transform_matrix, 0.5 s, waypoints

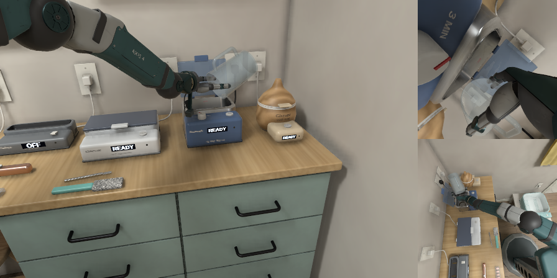R 631 661 944, 96 24 -12, -26 96 -12, 96, tips 15 -14 122, 22 103 125, 4 100 126. Camera 455 -226 1198, 13 88 -46, 99 -17 -4
matrix: -0.090 -0.255 0.963 0.631 -0.144 0.960 0.241 0.661 -0.986 -0.117 -0.123 0.944; gripper: 0.096; thumb: 0.015 -0.014 0.122; index: 0.022 0.103 0.125; middle: 0.004 0.100 0.126

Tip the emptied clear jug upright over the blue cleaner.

matrix: -0.123 -0.251 0.960 0.632 -0.127 0.963 0.236 0.657 -0.984 -0.093 -0.151 0.949; gripper: 0.085; thumb: 0.014 0.020 0.126; index: 0.021 0.077 0.129; middle: 0.004 0.081 0.125
